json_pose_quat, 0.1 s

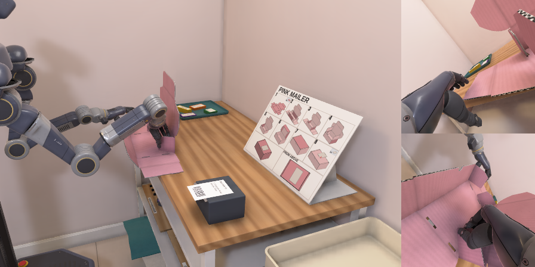R 580 -59 887, 35 5 -94, -12 99 1, 0, tips 30 39 121, 21 46 124, 5 36 119, -12 47 122, -27 49 109. L 510 285 865, 58 22 -78, -73 -27 -62, 88, tips 15 5 125, 21 -98 126, 4 -99 125, -13 -99 121, -27 -96 107. Base. Camera 300 -1234 1419, 33 86 -38, 93 -36 0
{"right": {"position": [0.580, -0.059, 0.887], "rotation": [0.177, -0.060, 0.982, 0.016], "gripper": 0.000, "thumb": [0.030, 0.039, 0.121], "index": [0.021, 0.046, 0.124], "middle": [0.005, 0.036, 0.119], "ring": [-0.012, 0.047, 0.122], "little": [-0.027, 0.049, 0.109]}, "left": {"position": [0.510, 0.285, 0.865], "rotation": [0.273, -0.776, 0.537, -0.187], "gripper": 0.088, "thumb": [0.015, 0.005, 0.125], "index": [0.021, -0.098, 0.126], "middle": [0.004, -0.099, 0.125], "ring": [-0.013, -0.099, 0.121], "little": [-0.027, -0.096, 0.107]}, "base": [0.000, 0.000, 0.000]}

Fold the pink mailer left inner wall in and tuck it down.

{"right": {"position": [0.580, -0.059, 0.884], "rotation": [0.182, -0.062, 0.981, 0.021], "thumb": [0.022, 0.070, 0.105], "index": [0.018, 0.022, 0.110], "middle": [0.005, 0.035, 0.118]}, "left": {"position": [0.513, 0.285, 0.865], "middle": [0.004, -0.098, 0.126], "little": [-0.028, -0.100, 0.105]}}
